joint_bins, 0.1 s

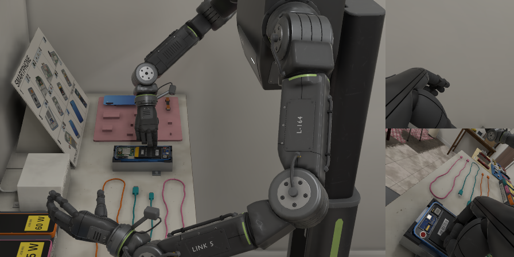R joints 8 61 -48 98 94 -49 -75, 315 -251 48, -10 1 -99, 11 99 0, 0, tips 18 37 68, 14 40 105, 5 36 62, -9 34 56, -19 32 50. L joints 6 48 -31 78 19 47 114, 510 271 249, 30 -94 17, -91 -34 -23, 81, tips 13 10 103, 18 -89 104, 3 -89 105, -11 -90 102, -24 -88 86. Torso joints 879. Base. Camera 450 1328 971, -13 -87 -48, -99 14 3

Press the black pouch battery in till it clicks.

128 131 129 134 128 128 132 0 128 128 128 128 128 128 128 128 128 128 128 128 128 128 128 128 128 128 128 128 128 128 255 128 128 128 128 128 128 128 128 128 128 128 128 128 128 128 128 128 128 128
